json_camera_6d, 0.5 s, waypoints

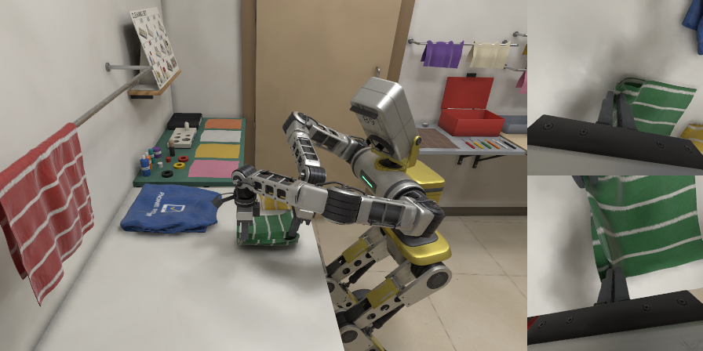R 93 181 1089, -26 85 45, -3 -48 88, 2. L -59 186 1076, -2 88 48, -3 -48 88, 8. Base. Camera 1526, 2 -88 -48
{"right": {"position": [0.093, 0.181, 1.089], "rotation": [-0.966, -0.211, -0.151, -0.034, -0.475, 0.879], "gripper": 0.002}, "left": {"position": [-0.059, 0.186, 1.076], "rotation": [-0.999, -0.007, -0.038, -0.030, -0.482, 0.876], "gripper": 0.008}, "base": [0.000, 0.000, 0.000]}

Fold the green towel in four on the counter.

{"right": {"position": [0.091, 0.143, 1.111], "rotation": [-0.965, -0.212, -0.153, -0.034, -0.478, 0.878], "gripper": 0.001}, "left": {"position": [-0.060, 0.148, 1.097], "rotation": [-0.999, -0.002, -0.036, -0.031, -0.479, 0.877], "gripper": 0.008}, "base": [0.000, 0.000, 0.000]}
